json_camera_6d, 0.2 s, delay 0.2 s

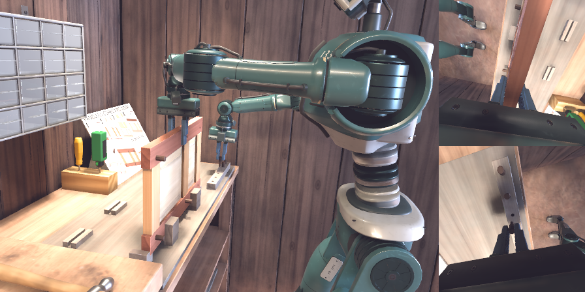R 6 45 1529, -10 96 27, 97 15 -18, 12. L -119 -18 1047, -5 97 25, -98 -10 19, 24. Base. Camera 1279, 5 -97 -24
{"right": {"position": [0.006, 0.045, 1.529], "rotation": [0.211, -0.247, 0.946, 0.972, 0.154, -0.176], "gripper": 0.012}, "left": {"position": [-0.119, -0.018, 1.047], "rotation": [-0.210, 0.232, -0.950, -0.976, -0.098, 0.193], "gripper": 0.024}, "base": [0.000, 0.000, 0.000]}

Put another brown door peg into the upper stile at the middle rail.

{"right": {"position": [-0.007, 0.061, 1.437], "rotation": [0.201, -0.251, 0.947, 0.908, 0.410, -0.084], "gripper": 0.000}, "left": {"position": [-0.119, -0.017, 1.047], "rotation": [-0.210, 0.231, -0.950, -0.976, -0.099, 0.191], "gripper": 0.000}, "base": [0.000, 0.000, 0.000]}
